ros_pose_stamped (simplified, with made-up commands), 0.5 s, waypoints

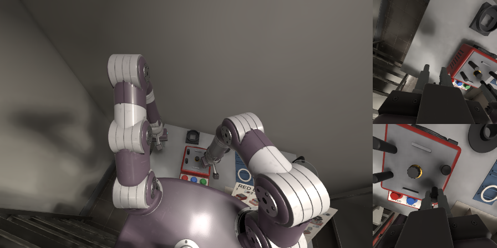R 328 -15 155, 9 6 -99, 59 -81 1, 17. L 333 264 251, 0 -1 -100, 35 -94 1, 28. Base. Camera 12 22 961, 57 16 -81, 28 -96 0
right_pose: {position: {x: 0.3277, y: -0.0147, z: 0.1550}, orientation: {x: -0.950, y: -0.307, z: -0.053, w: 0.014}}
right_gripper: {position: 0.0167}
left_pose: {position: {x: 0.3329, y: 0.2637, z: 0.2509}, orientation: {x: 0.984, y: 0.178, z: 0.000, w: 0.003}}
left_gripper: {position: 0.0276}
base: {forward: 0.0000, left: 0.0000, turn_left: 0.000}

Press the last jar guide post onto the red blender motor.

right_pose: {position: {x: 0.3266, y: -0.0147, z: 0.1404}, orientation: {x: -0.950, y: -0.308, z: -0.056, w: 0.016}}
right_gripper: {position: 0.0000}
left_pose: {position: {x: 0.3324, y: 0.2636, z: 0.2509}, orientation: {x: 0.984, y: 0.179, z: 0.003, w: 0.004}}
base: {forward: -0.0002, left: 0.0005, turn_left: 0.000}
